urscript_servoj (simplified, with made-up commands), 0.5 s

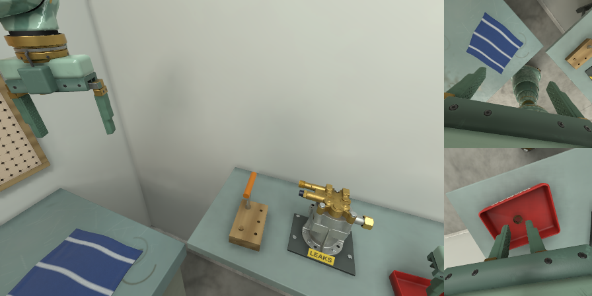R joints 100 99 -118 113 -123 81 -154, 300 -507 902, 0 1 -100, 56 83 0, 28. L joints 133 33 -110 77 161 -122 83, 516 221 1239, 0 0 -100, 0 -100 0, 110. Torso joints 356. Base. Camera 148 -10 1413, 84 -9 -54, -11 -99 0
right: servoj([1.7491, 1.7245, -2.0530, 1.9681, -2.1478, 1.4212, -2.6805])
right: rq_move(189)
left: servoj([2.3143, 0.5741, -1.9141, 1.3481, 2.8116, -2.1267, 1.4524])
left: rq_move(0)
set_torso([0.356])
set_base([0.000, 0.000, 0.0000])

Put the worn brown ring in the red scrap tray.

right: servoj([1.8219, 1.8433, -1.8085, 2.1836, -2.2300, 1.8325, -2.7813])
right: rq_move(96)
left: servoj([2.3117, 0.5742, -1.9137, 1.3488, 2.8088, -2.1245, 1.4516])
set_torso([0.357])
set_base([0.000, 0.000, -0.0001])
